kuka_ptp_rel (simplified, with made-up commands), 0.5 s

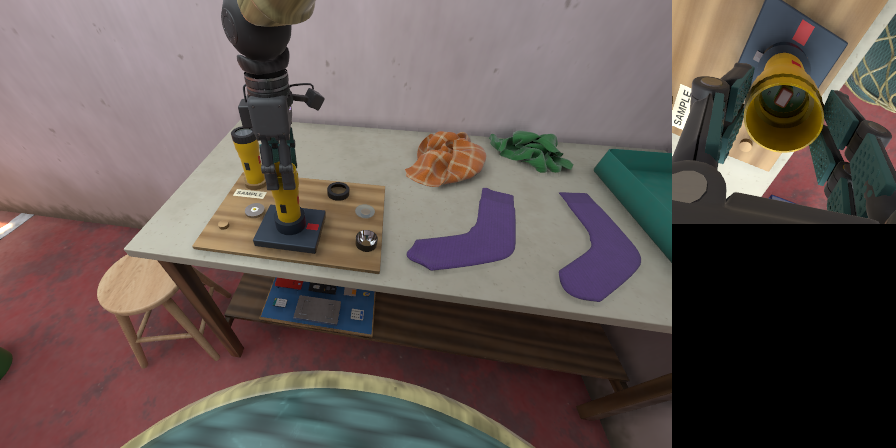R joints 159 -6 44 106 -12 -55 129, 549 172 182, 0 0 -100, -98 -19 0, 56. Torso joints 435. Camera 130 11 485, 69 10 -72, 14 -99 0

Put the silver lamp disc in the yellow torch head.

PTP_REL {A1 -0.01, A2 0.02, A3 0.02, A4 0.00, A5 -0.07, A6 -0.04, A7 -0.12}
GRIP(67.6)
